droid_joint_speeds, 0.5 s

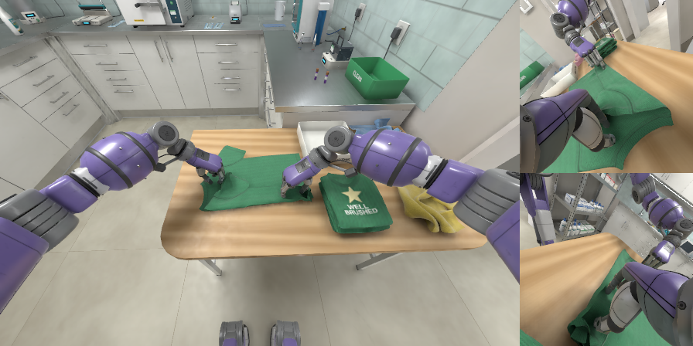R joints 84 42 -78 84 105 -64 -75, 466 -112 822, 0 2 -100, -25 97 2, 31, tips 15 15 124, 15 78 126, 6 43 74, -10 40 66. L joints 73 40 -57 76 93 -69 -68, 516 159 819, 0 0 -100, -4 100 0, 6, tips 15 -32 124, 15 -62 126, 6 -43 74, -10 -40 66. Torso joints 442. Base. Head 0 52. Camera 157 0 1319, 62 0 -78, 0 -100 0

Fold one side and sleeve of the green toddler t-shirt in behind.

[0.00, 0.00, 0.00, 0.00, 0.00, 0.00, 0.00, 0.68, 0.000, 0.000, 0.000, 0.000, 0.000, 0.000, 0.000, 0.000, 0.000, 0.000, 0.000, 0.000, -0.01, -0.01, 0.00, -0.02, 0.00, 0.01, -0.02, 0.93, 0.000, 0.000, 0.000, 0.000, 0.000, 0.000, 0.000, 0.000, 0.000, 0.000, 0.000, 0.000, 0.000, 0.000, 0.000, 0.000, 0.00, 0.00]
